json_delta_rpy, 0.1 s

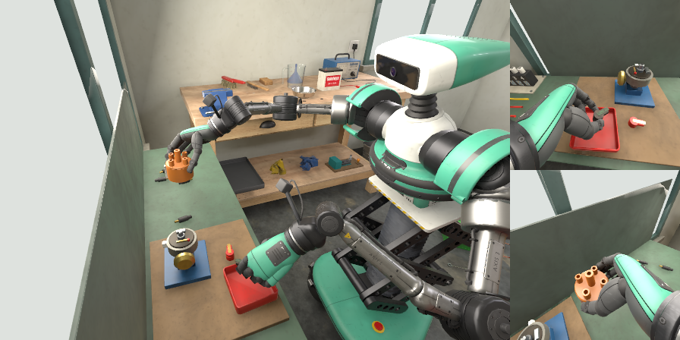R 746 -130 206, 50 47 -73, 68 -74 0, 65, tips 16 6 125, 20 85 125, 4 86 125, -12 80 122, -27 81 110. L 626 160 88, 26 -47 -85, -89 -46 -2, 7, tips 16 -31 124, 16 -61 125, 7 -45 63, -10 -43 56, -22 -42 51. Base. Camera 714 531 587, -23 -81 -54, -96 27 0

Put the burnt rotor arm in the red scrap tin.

{"right": {"grip": 0.52}, "left": {"position": {"x": -1.6, "y": 0.9, "z": -0.9}, "rotation": {"roll": 0.2, "pitch": 0.0, "yaw": -0.4}, "grip": 0.00}}
